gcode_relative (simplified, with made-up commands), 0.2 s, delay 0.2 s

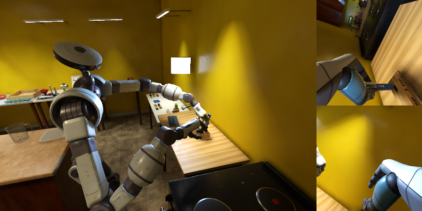R 684 -298 301, 71 12 -70, 69 12 72, 19, tips 21 31 153, 23 86 155, 8 55 93. L 916 35 154, 60 -5 -80, -1 100 -7, 4, tips 22 -41 153, 24 -75 155, 9 -56 78. Base. Camera 296 -958 818, 18 89 -41, 97 -22 -5

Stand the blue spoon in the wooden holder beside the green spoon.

T1 G91 G1 X0.0 Y0.0 Z0.0 A0.0 B0.0 C0.0 S19.3
T2 G91 G1 X2.1 Y-0.3 Z-2.5 A0.0 B0.0 C0.0 S0.0
T2 M100 (thumb) 0.0 1.9 0.6
T2 M100 (index) -0.8 -1.8 0.1
